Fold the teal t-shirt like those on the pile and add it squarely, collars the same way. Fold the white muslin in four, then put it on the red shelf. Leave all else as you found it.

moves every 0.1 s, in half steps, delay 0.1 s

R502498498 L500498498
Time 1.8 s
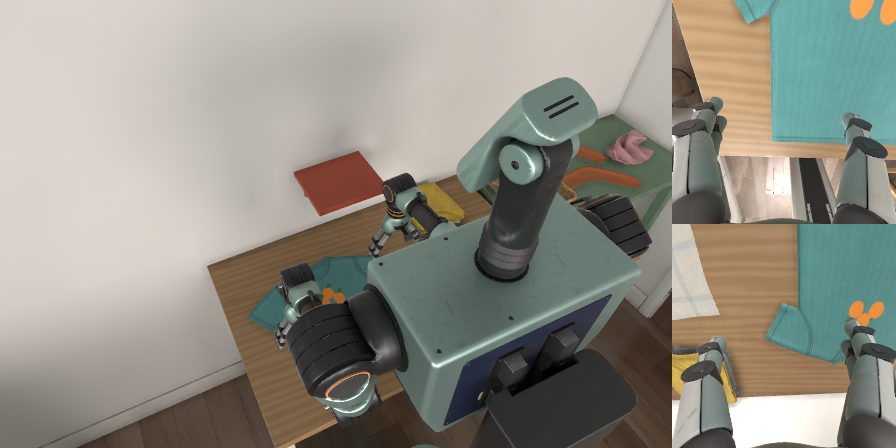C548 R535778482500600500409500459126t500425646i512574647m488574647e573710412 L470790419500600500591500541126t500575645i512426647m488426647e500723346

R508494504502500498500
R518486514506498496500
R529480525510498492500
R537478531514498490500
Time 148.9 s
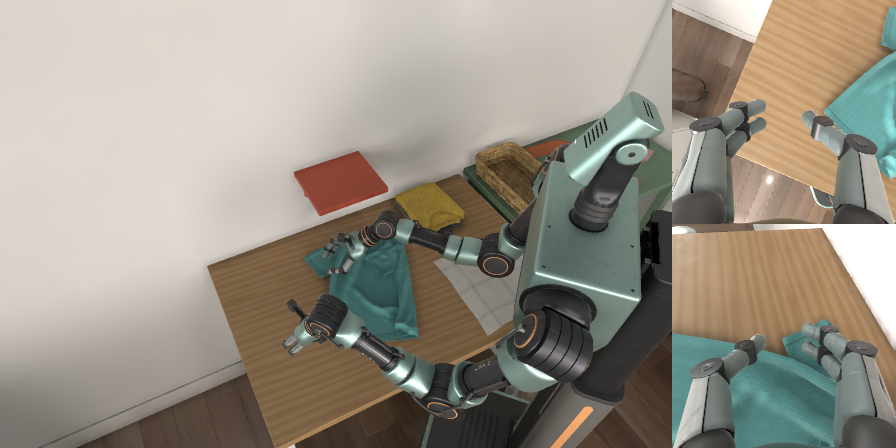C548 R486800486428569498483485597039t500471646i512528647m488528647e603763459 L469775407468590530572503569040t500529646i512472646m488472647e553759362

R492504514500510498500 L517528530496536504500
R494504514500510498500 L515526526498536504500
R494502512498508498500 L515524524498536502500
R494504510498508496500 L515522522498536502500
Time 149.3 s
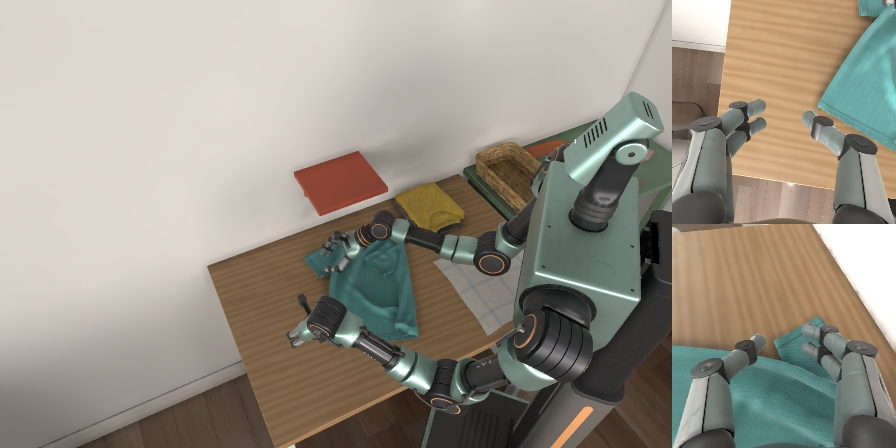C548 R484802489429570503489486598039t500471646i512528647m488528647e601762460 L473781413475590536588506547040t500529646i512472646m488472647e555760365

R494504510500508498500 L513520520498536504500
R494504510500508498500 L513520520496536504500
R496502510500508498500 L514518518496536502500
R496502510500508498500 L514516518496536502500
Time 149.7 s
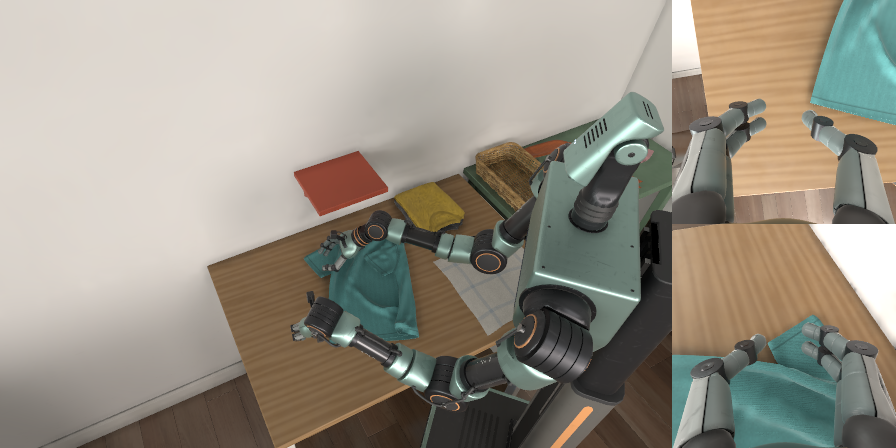C548 R482803492430572506495486599039t500471646i512528647m488528647e598761461 L475786418483591539597509522040t500529646i512472646m488472647e555759366

R496502510500508498500 L514518516498536502500
R496502510500508498500 L512518516498536502500
R496504508500508498500 L510516514496536502500
R496504508500508498500 L512514514496536504500
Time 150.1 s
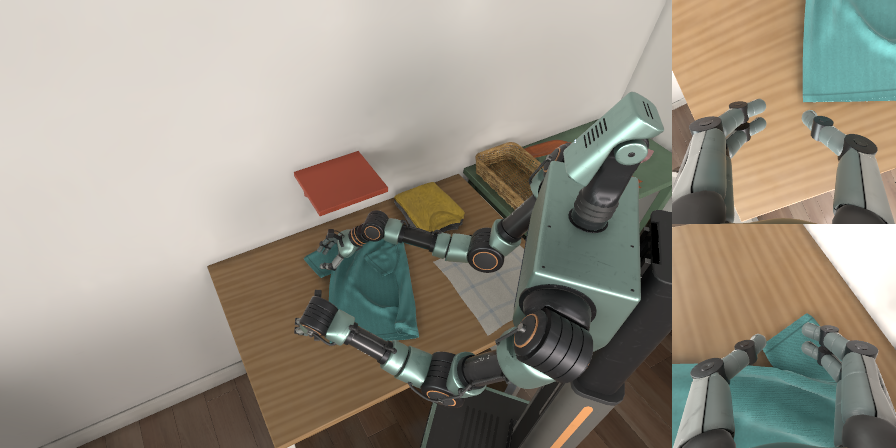C548 R481804494432573510500487599039t500471646i512528647m488528647e596760462 L478790421493591540599510494040t500529646i512472646m488472647e553758368

R496502508500508498500 L512516514498536504500
R496502508500508498500 L512514514498534502500
R496502508500508498500 L512514514496534502500
R498504508500508498500 L512516512496536502500
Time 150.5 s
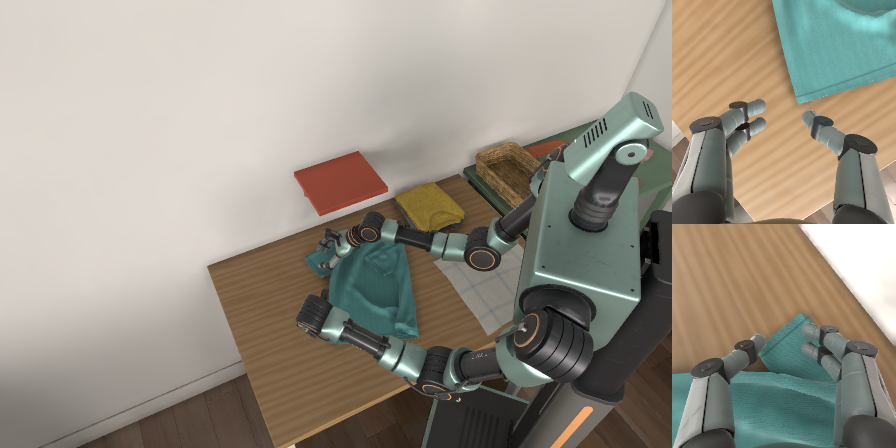C548 R479805496434574514506487599039t500471646i512528647m488528647e594759462 L480794425502592538594512468040t500529646i512472646m488472647e551756371

R496502508498506498500 L510514512498536502500
R496502508500506498500 L510514512498536504500
R496502508500508498500 L510514512496536504500
R498504508500508498500 L510514510496536504500
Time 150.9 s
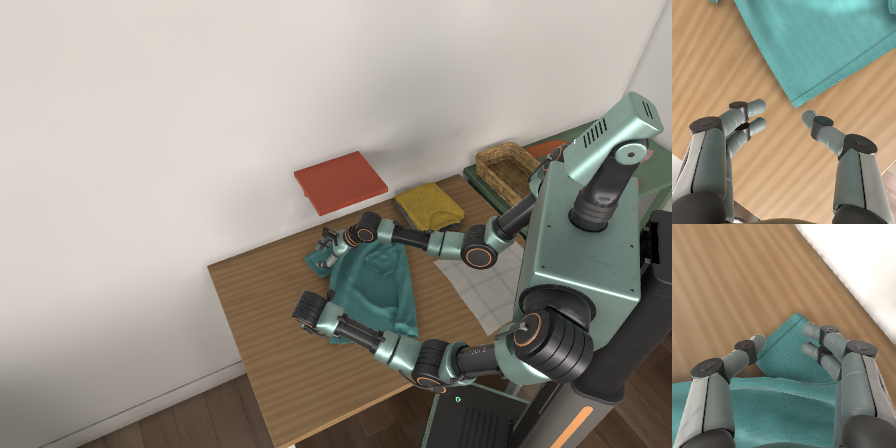C548 R478806498436575517511487599039t500471646i512528647m488528647e592757463 L482798428510593535582512444040t500529646i512472646m488472647e549754374

R498504508500508498500 L512514510496536502500
R498504508500508498500 L512514510496536502500
R496504506498508496500 L510514510498536502500
R496502506498508496500 L510512510498536504500
